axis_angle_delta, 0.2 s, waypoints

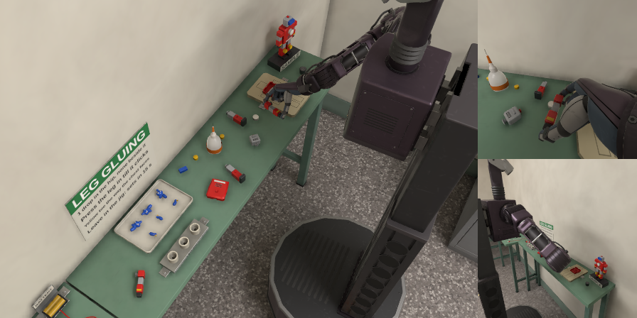R 380 -148 72, 17 53 -83, 95 -31 -1, 45, tips 13 0 105, 13 78 106, 5 37 53, -8 35 47, -18 35 43. Base. Camera 2 809 1228, 27 -51 -81, -88 -47 0

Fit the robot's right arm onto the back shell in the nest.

position: 0.0 0.1 0.0; rotation: -0.98 0.11 -0.19 0.1; gripper: 3.0; thumb: 0.0 1.2 0.1; index: 0.1 -1.2 0.1; middle: 0.0 0.0 0.0; ring: 0.0 -0.1 0.1; little: 0.0 0.0 0.0
base: -0.2 -3.6 0.0
